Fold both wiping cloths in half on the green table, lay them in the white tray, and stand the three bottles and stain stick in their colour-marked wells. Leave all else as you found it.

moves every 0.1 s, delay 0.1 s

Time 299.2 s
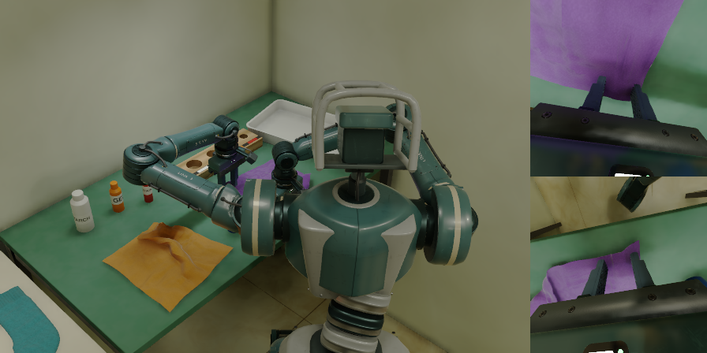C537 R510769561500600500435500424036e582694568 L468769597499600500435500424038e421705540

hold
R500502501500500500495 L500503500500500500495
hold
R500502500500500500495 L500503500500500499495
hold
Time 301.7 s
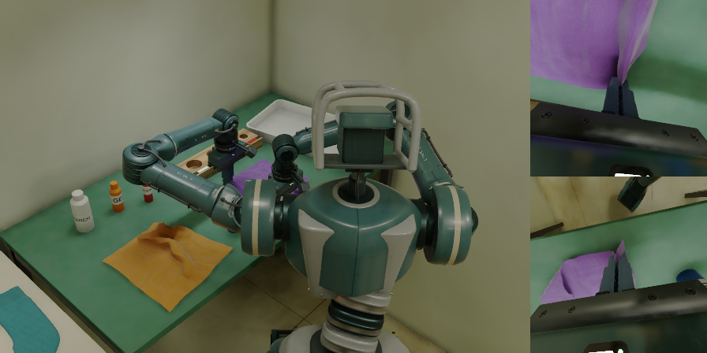C537 R510764562500600500435500424003e583691568 L468764597499600500435500424003e421704539

hold
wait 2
R502496502 L502496503
R505490506 L506490506
R511481512 L511480512
R516473518 L516473517
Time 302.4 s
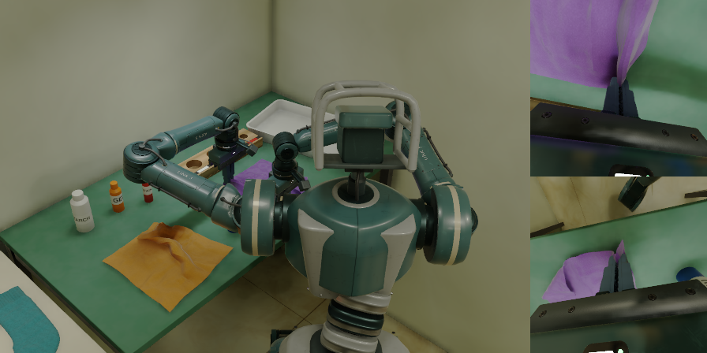C537 R511761563500600500435500424003e585690568 L470761598500600500435500424003e423702542

R520467523e523487499 L520466523
R522464526499500500500e524486498 L523464526e525475524
R524464527 L524463528
R525465529 L525465528
R526467530 L526467529
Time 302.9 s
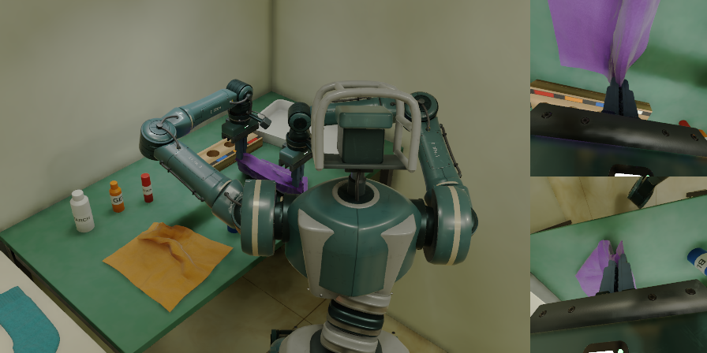C537 R522743576500600500435500424003e598684568 L481743611500600500435500424003e435690554

R527468531 L527468531
R528470532 L528469532
R528472532e515493496 L529471532
R528473533e513493495 L530473533
R529474533 L529474534
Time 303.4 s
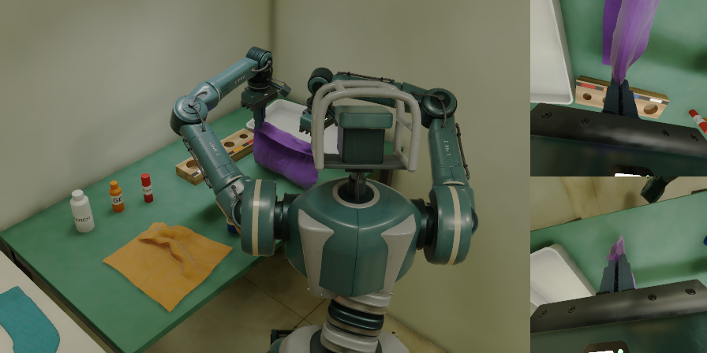C537 R536727592500600499435500424003e606681566 L495727627500600499435499424003e457684567

R527477532 L527477532
R524480528 L523480528
R517485519 L517485520
R510491511 L510491512
R501499502 L501498503
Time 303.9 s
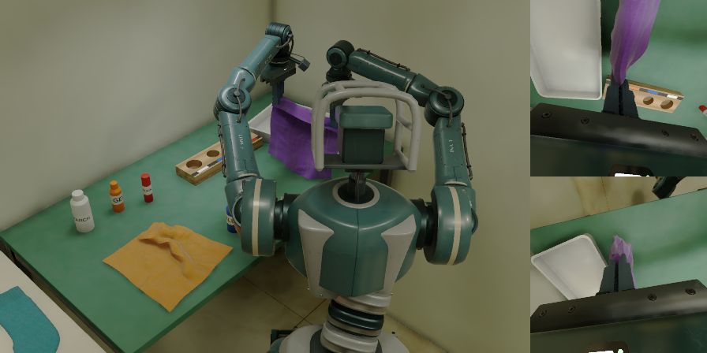C537 R548717606500600499435499424003e608680566 L507717641500600500435500424003e480683575

R493506494 L493505495
R485514484 L485513485
R480519478e500501501 L480519478e452497485
R477525474e498502501 L477525473e450500482
R476528473e496504502 L476528472
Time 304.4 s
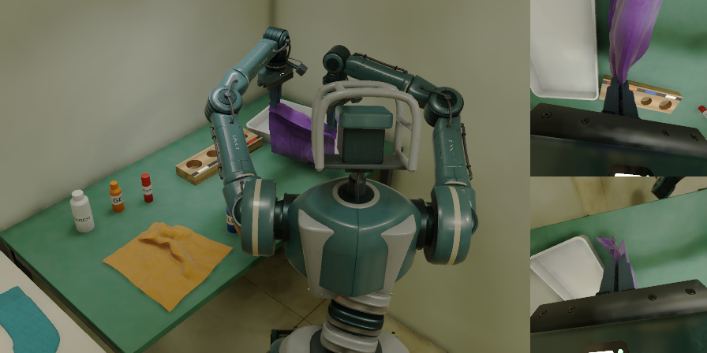C537 R542723600500600500435500424003e607681566 L501723635500600500435500424003e463683570

R476532472e494507504 L476531472
R476533473e491509505 L476533473
R476534473e489509504 L477534473
R477533474e487509504 L477533473
R478531474e485509504 L478531474
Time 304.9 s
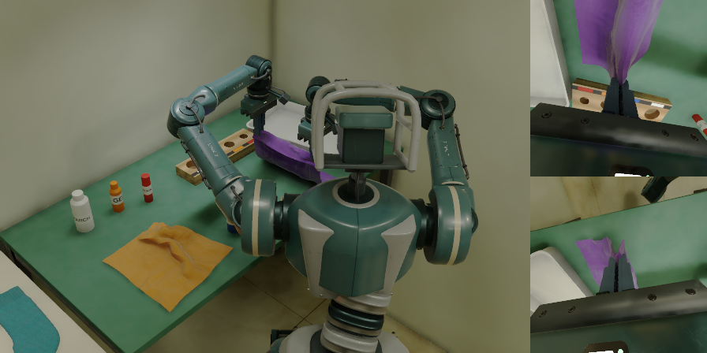C537 R530739585500600500435500424003e602685568 L489739621500600500435500424003e442689560

R479529476e484508503 L478529476
R479528477e482507502 L479528477
R479527477 L480526477
R479526477 L480525477
R480525477 L480525477
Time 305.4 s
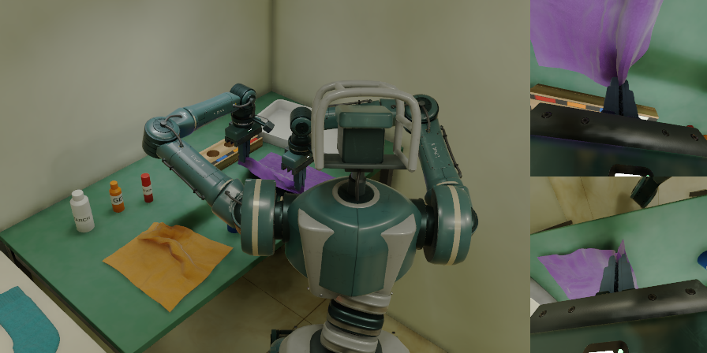C537 R519754573500600500435500424003e592689569 L479754608500600500435500424003e429696550

R480524477 L480525477
R481523478 L481523478
R486518483 L485518483
R491512489 L491512489
R496505496500500501500 L496506495
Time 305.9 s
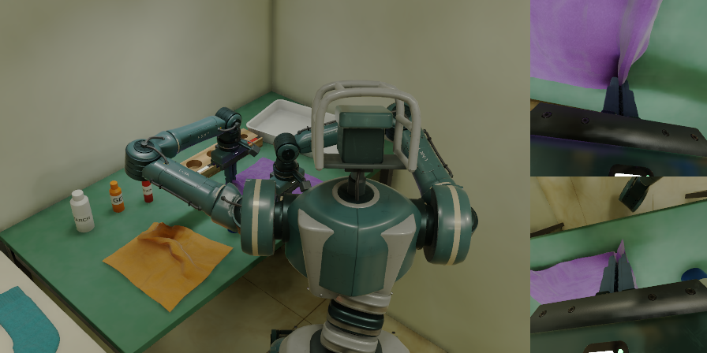C537 R510765562500600500435500424003e583694569 L469765597500600500435500424003e421704540

hold
R500500500
hold
R500500500500500500540 L500500500500500499540
R500500500500500500540 L500500500500500499540
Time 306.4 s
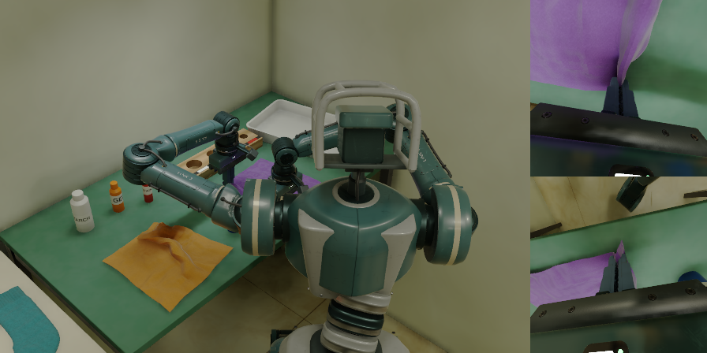C537 R509766562500600500435500424003e582694569 L469766597500600500435500424003e421705539

R500500500500500500540 L500500500500500500540
R500500500500500500534 L500500500500500500538
hold
hold
hold
